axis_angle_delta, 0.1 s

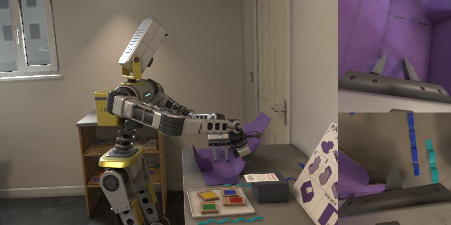R 585 -104 45, 36 25 -90, 25 -95 -17, 0. L 437 84 18, 12 -54 -84, -98 -20 -1, 44. Base. Camera 613 -1615 565, -24 96 -18, 97 23 -6

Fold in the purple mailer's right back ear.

right position: -1.6 1.3 0.4; rotation: -0.20 -0.89 -0.42 0.2
left position: -0.4 0.1 -1.6; rotation: 0.89 0.46 -0.03 1.4; gripper: 4.5
base: 0.0 0.0 0.0
